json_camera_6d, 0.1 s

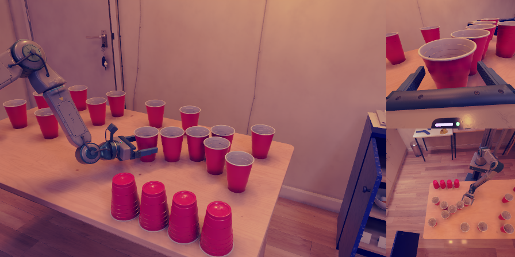R -178 59 1164, 78 -12 61, 61 36 -71, 110. Base. Camera 620, 3 -90 -43
{"arm": {"position": [-0.178, 0.059, 1.164], "rotation": [0.134, -0.927, -0.351, 0.606, 0.357, -0.711], "gripper": 0.110}, "base": [0.000, 0.000, 0.000]}

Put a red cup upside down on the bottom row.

{"arm": {"position": [-0.171, 0.063, 1.172], "rotation": [0.134, -0.927, -0.350, 0.607, 0.356, -0.710], "gripper": 0.098}, "base": [0.000, 0.000, 0.000]}
